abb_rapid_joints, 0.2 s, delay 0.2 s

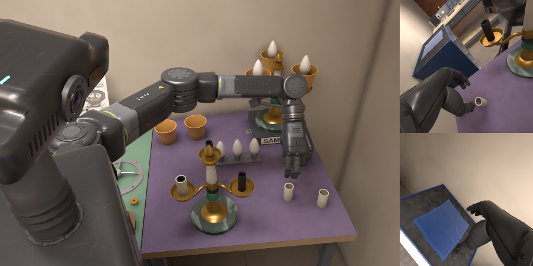R joints 18 108 19 88 107 -90 4, 340 -519 509, 0 0 -100, 100 0 0, 96, tips 15 -12 123, 21 106 124, 4 106 125, -13 107 122, -28 104 102. L joints 82 38 -89 57 124 -86 -96, 517 239 138, -1 0 -100, 36 93 -1, 40, tips 15 -19 124, 24 -74 125, 6 -74 126, -10 -40 66, -21 -39 59. Torso joints 377. Base. Camera 91 -308 811, 24 74 -62, 93 -37 -8
T_ROB_R: MoveAbsJ [18.1,108.4,18.9,87.5,107.4,-89.6,3.5], vmax, fine, tool0;
T_ROB_R: g_MoveTo 96.0;
T_ROB_R: Set_thumb [14.9,-12.0,123.1];
T_ROB_R: Set_index [21.1,105.6,124.2];
T_ROB_R: Set_middle [3.9,106.3,125.3];
T_ROB_R: Set_ring [-12.6,106.7,121.6];
T_ROB_R: Set_little [-28.2,104.4,102.2];
T_ROB_L: MoveAbsJ [82.0,38.2,-89.1,56.7,124.3,-85.9,-95.9], vmax, fine, tool0;
T_ROB_L: g_MoveTo 40.5;
T_ROB_L: Set_thumb [14.8,-18.9,124.4];
T_ROB_L: Set_index [24.0,-74.4,125.3];
T_ROB_L: Set_middle [6.4,-74.4,125.8];
T_ROB_L: Set_ring [-9.8,-40.3,65.6];
T_ROB_L: Set_little [-21.1,-38.8,59.3];
Set_torso [377.4];
Set_base [0.0,0.0,0.0];

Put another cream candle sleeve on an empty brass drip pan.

T_ROB_R: MoveAbsJ [18.2,108.4,19.0,87.6,107.4,-89.6,3.6], vmax, fine, tool0;
T_ROB_L: MoveAbsJ [78.0,32.6,-89.7,46.1,123.8,-84.8,-101.9], vmax, fine, tool0;
T_ROB_L: g_MoveTo 40.3;
T_ROB_L: Set_thumb [14.9,-18.9,124.4];
T_ROB_L: Set_index [23.9,-74.5,125.3];
T_ROB_L: Set_middle [6.4,-74.5,125.8];
T_ROB_L: Set_ring [-9.9,-40.3,65.8];
T_ROB_L: Set_little [-20.7,-38.8,59.3];
Set_base [0.1,0.0,0.0];
